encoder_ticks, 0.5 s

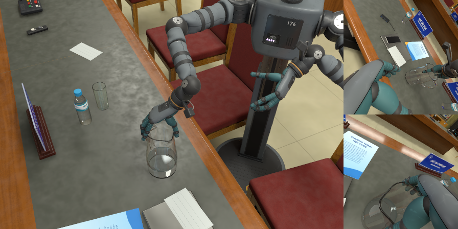R joints 92 43 -105 79 56 -81 108, 565 -305 215, 7 4 -100, 45 -89 0, 96, tips 17 -7 124, 21 109 123, 4 101 125, -13 98 122, -28 96 106. L joints 52 39 -52 143 42 -78 138, 374 -39 351, 8 -92 -39, -86 -26 43, 96, tips 15 12 123, 21 -106 124, 4 -106 125, -13 -107 122, -28 -104 102. Torso joints 785. Camera 1260 13 1101, -65 -26 -72, -36 93 -1
3094,2534,854,2949,2688,1124,3280,96,17,-7,124,21,109,123,4,101,125,-13,98,122,-28,96,106,2635,2487,1460,3673,2526,1156,3618,96,15,12,123,21,-106,124,4,-106,125,-13,-107,122,-28,-104,102,785

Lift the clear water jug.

3107,2639,851,3082,2657,1240,3121,82,10,22,124,20,79,129,5,81,124,-12,91,123,-28,97,106,2631,2490,1459,3673,2524,1159,3617,96,15,12,123,21,-106,124,4,-106,125,-13,-107,122,-28,-104,102,786
